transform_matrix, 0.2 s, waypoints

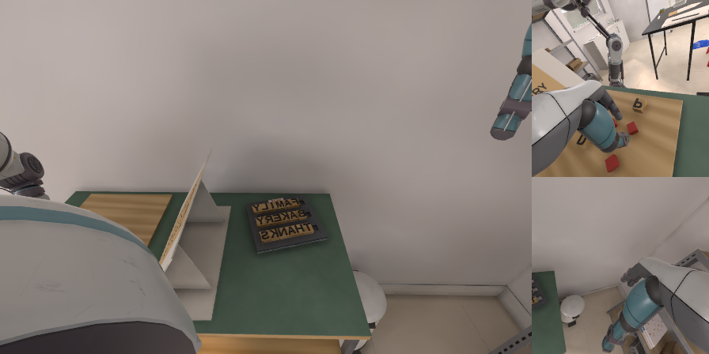R 596 74 1374, 0 0 -100, 100 0 0, 119, tips 21 -14 152, 30 130 154, 6 130 155. L -33 797 892, -12 -3 -99, -7 100 -2, 17, tips 21 -32 153, 23 -85 155, 8 -54 93. Base. Camera 153 63 1493, 53 60 -60, 75 -66 0
right matrix: 0.000 1.000 0.001 0.596 1.000 0.000 0.000 0.074 0.000 0.001 -1.000 1.374; gripper: 0.119; thumb: 0.021 -0.014 0.152; index: 0.030 0.130 0.154; middle: 0.006 0.130 0.155
left matrix: -0.991 -0.068 -0.116 -0.033 -0.065 0.997 -0.030 0.797 0.118 -0.022 -0.993 0.892; gripper: 0.017; thumb: 0.021 -0.032 0.153; index: 0.023 -0.085 0.155; middle: 0.008 -0.054 0.093
base: 0.000 0.000 0.000

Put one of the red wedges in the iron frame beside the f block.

right matrix: 0.000 1.000 0.001 0.597 1.000 0.000 -0.003 0.076 -0.003 0.001 -1.000 1.374
left matrix: -0.999 -0.039 -0.006 -0.043 -0.039 0.999 -0.034 0.790 0.007 -0.034 -0.999 0.883; thumb: 0.021 -0.031 0.153; index: 0.023 -0.084 0.155
